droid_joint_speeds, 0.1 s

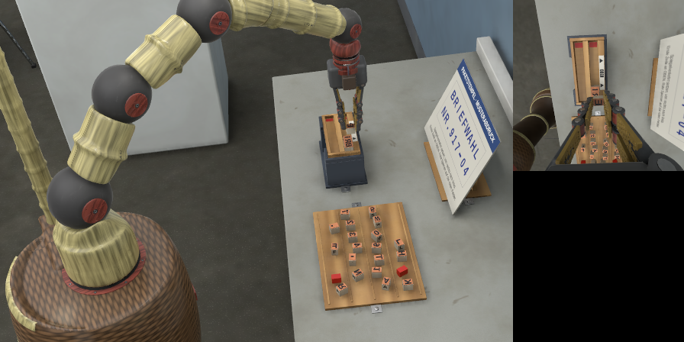R joints -15 41 19 64 0 56 127, 741 185 173, 0 0 -100, 93 -38 0, 21. Torso joints 278. Camera 6 -1232 1385, 24 73 -64, 90 -41 -13

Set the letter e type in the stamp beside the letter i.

[-0.09, 0.15, -0.03, -0.13, 0.00, 0.01, 0.09, 0.90, 0.000]
